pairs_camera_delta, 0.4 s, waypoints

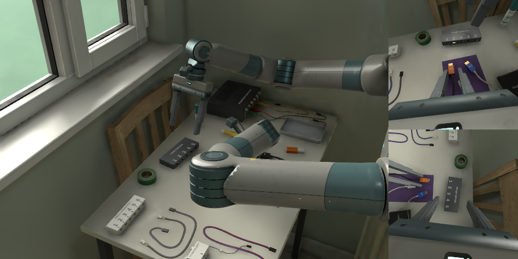R -32 -10 1409, -18 94 29, -83 -31 47, 88. L 56 139 1332, -52 48 71, 52 -49 70, 31. Camera 1683, -1 -83 -56

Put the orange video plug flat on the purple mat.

R: position x=+3 y=-16 z=-5 rotation rx=+0.0 ry=+0.0 rz=-0.3 grip=+3 | L: position x=+0 y=-4 z=-4 rotation rx=+0.0 ry=+0.0 rz=-0.1
